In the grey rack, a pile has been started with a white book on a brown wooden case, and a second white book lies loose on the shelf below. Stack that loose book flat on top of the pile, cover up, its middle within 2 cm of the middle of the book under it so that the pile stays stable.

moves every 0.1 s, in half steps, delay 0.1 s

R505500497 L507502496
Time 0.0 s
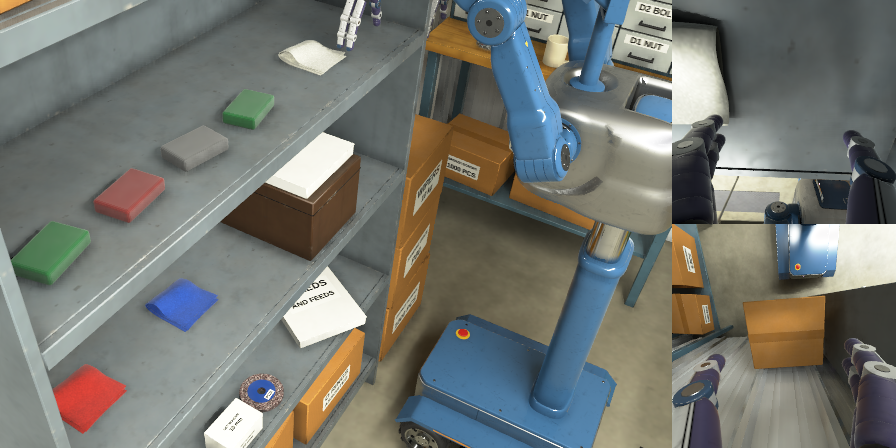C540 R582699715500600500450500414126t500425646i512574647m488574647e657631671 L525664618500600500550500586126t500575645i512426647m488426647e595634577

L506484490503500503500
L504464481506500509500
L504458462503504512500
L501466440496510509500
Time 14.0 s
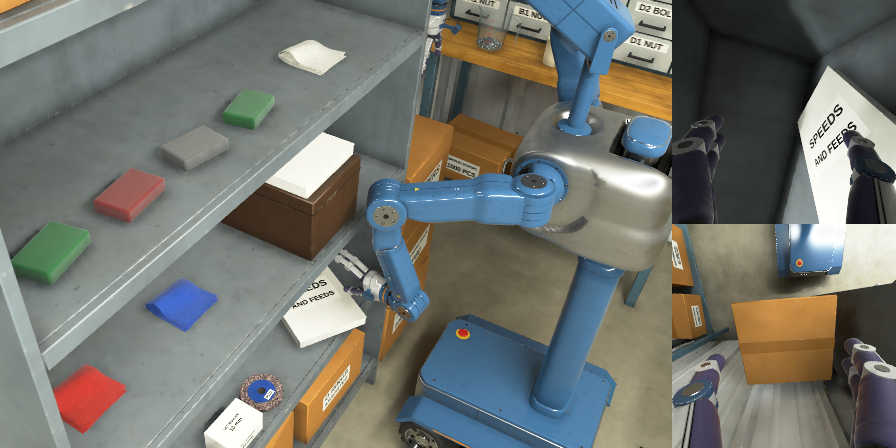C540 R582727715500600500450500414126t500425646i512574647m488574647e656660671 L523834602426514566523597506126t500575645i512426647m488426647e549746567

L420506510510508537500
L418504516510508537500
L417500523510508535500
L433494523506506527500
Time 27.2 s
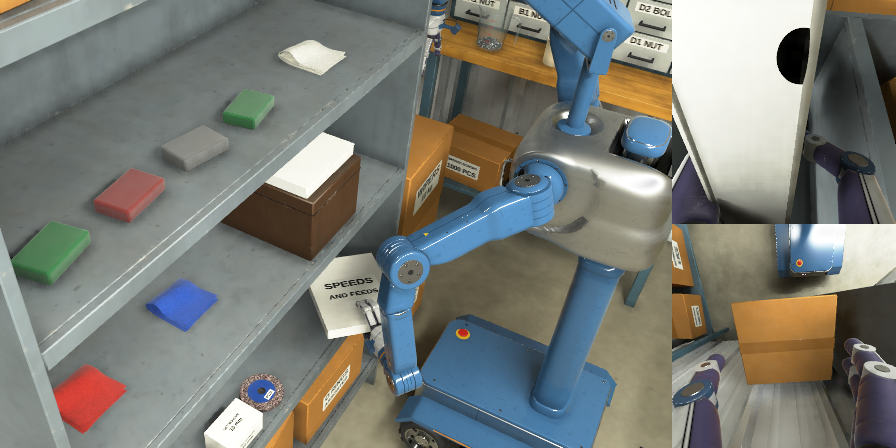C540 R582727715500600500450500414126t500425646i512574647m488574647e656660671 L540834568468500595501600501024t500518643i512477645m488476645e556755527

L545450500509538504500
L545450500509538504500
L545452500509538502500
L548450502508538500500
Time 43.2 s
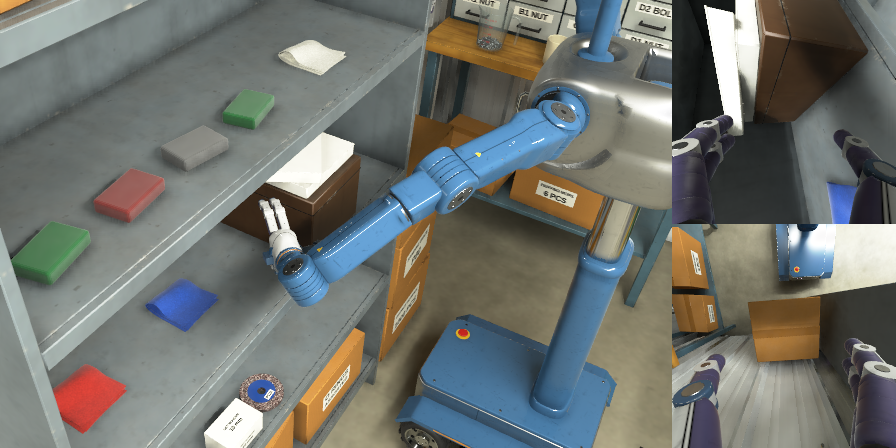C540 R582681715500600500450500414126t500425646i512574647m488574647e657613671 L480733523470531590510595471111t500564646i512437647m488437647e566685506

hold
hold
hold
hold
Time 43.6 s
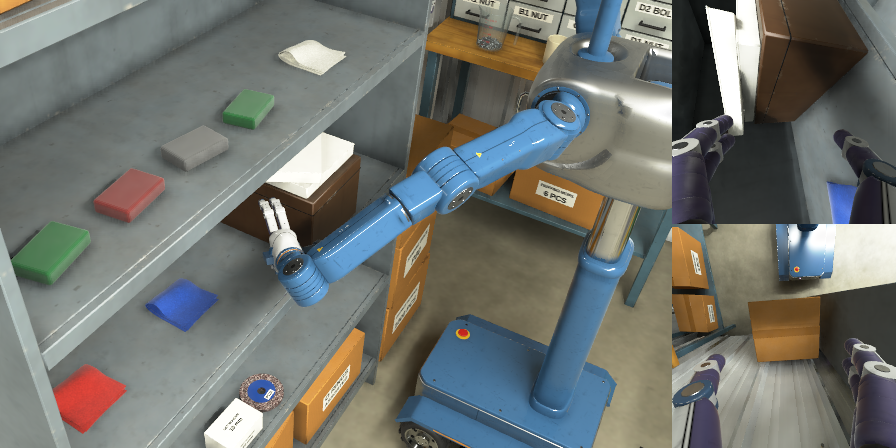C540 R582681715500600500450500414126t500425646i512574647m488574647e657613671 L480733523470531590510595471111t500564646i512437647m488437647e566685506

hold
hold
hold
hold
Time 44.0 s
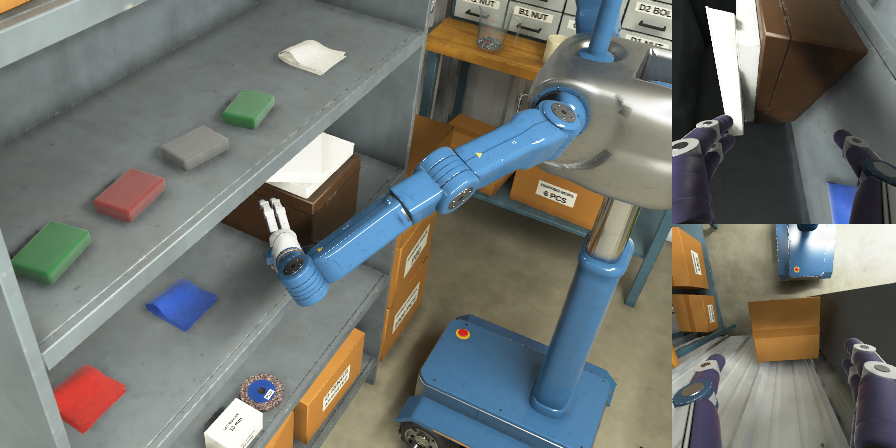C540 R582681715500600500450500414126t500425646i512574647m488574647e657613671 L480733523470531590510595471111t500564646i512437647m488437647e566685506

hold
hold
hold
hold
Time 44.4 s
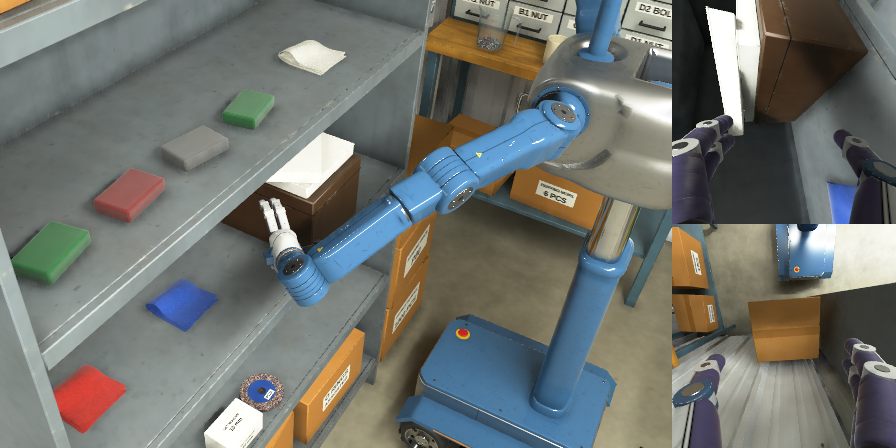C540 R582681715500600500450500414126t500425646i512574647m488574647e657613671 L480733523470531590510595471111t500564646i512437647m488437647e566685506

hold
hold
hold
hold
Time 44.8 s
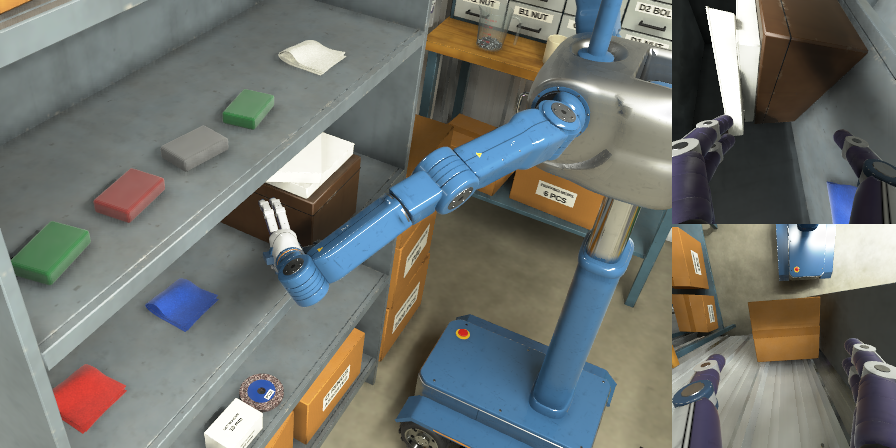C540 R582681715500600500450500414126t500425646i512574647m488574647e657613671 L480733523470531590510595471111t500564646i512437647m488437647e566685506

done
